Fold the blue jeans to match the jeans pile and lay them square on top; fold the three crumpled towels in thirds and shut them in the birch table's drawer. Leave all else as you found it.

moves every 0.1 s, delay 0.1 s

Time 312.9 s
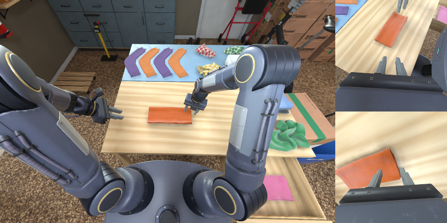C558 R534669355487599502595513472051e552548306 L444638333560577524537500407025e439532280

R500510502500486501500 L488487497502499496500
R500516500501486501500 L488487497502499495500
R500520499502489500500 L489489498502500496500
R500514499501493500500 L493492498501500498500
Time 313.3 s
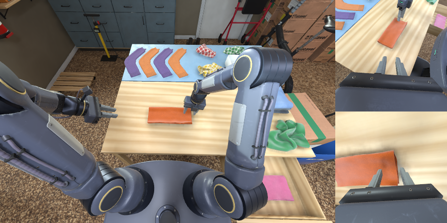C558 R533675357486599500599514493051e554553311 L439633332564572527539500408025e435532277

R500504499 L499497499500500499500
hold
hold
hold
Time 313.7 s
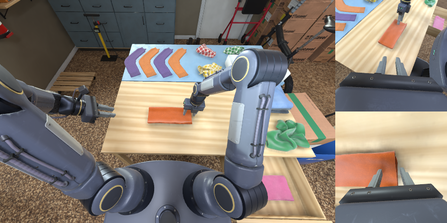C558 R533678357486599500599514497051e555555313 L438632332565571527539500408025e434532276

L500499498
R501499499
hold
R501499499 L501499499
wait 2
R500503500
